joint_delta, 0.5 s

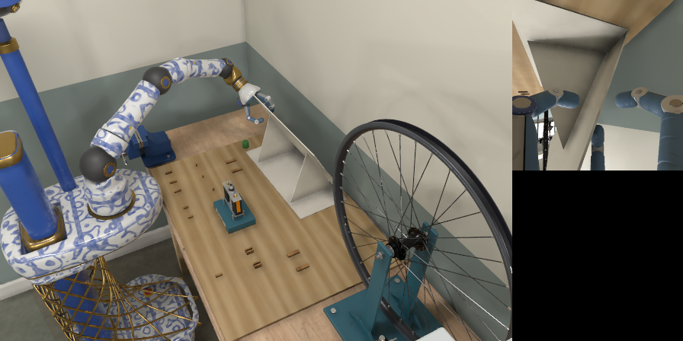R joints -33 60 -13 53 -45 70 51, 714 117 160, 41 -68 -61, 86 8 50, 50, tips 0 -33 134, 29 16 134, -28 17 133. Torso joints 582. Base. Camera 87 -1176 1140, 30 69 -66, 90 -43 -4

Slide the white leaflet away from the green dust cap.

R530537499459502483484499t500501500i500500500m500500500
